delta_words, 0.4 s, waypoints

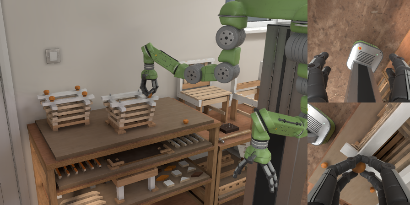R -23 545 1735, 1 100 0, -95 0 33, 0, tips 21 1 143, 18 9 145, -18 9 146, -18 -10 146. L 401 681 1047, 0 100 0, -77 0 64, 126, tips 18 74 147, 18 -74 147, -18 -74 147, -18 74 147. Base. Camera 770, 0 33 95, 100 -1 0

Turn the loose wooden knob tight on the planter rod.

R right 1 near 1 tipaway 0 open 36t497471504i500517502m500517500r500483501 L right 0 tipaway 0 B500500500
